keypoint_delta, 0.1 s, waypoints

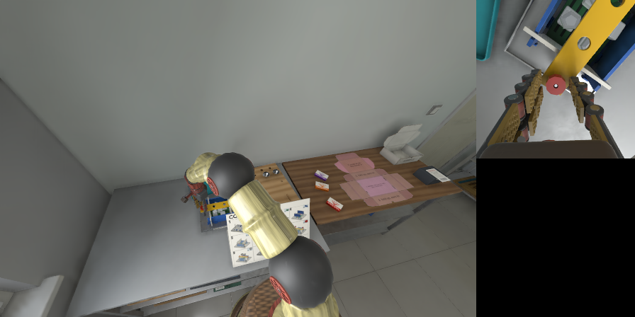R -203 860 490, -1 100 -1, 77 0 -64, 38. Base. Camera 1833, 0 70 72, 100 0 0

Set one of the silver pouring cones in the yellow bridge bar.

R500490500500500500500500500 B500501500
